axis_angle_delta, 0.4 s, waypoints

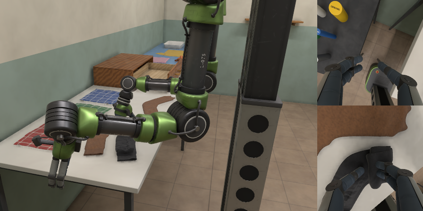R 423 -183 38, -14 -21 -97, -52 -82 25, 26, tips 0 -22 146, 12 21 147, -12 21 147. L 433 373 150, 20 6 -98, 26 -97 0, 34, tips 0 26 145, 12 -25 147, -12 -25 147. Base. Camera 21 938 642, 20 -91 -37, -97 -23 3

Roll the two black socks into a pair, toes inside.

right position: -0.3 -0.5 2.7; rotation: 0.84 -0.54 0.00 11.7; gripper: 2.9; thumb: 0.0 -0.2 0.0; index: 0.0 0.3 0.0; middle: 0.0 0.3 0.0
left position: 0.0 0.0 0.0; gripper: 3.4; thumb: 0.0 0.0 0.0; index: 0.0 0.0 0.0; middle: 0.0 0.0 0.0
base: 0.0 0.0 0.0
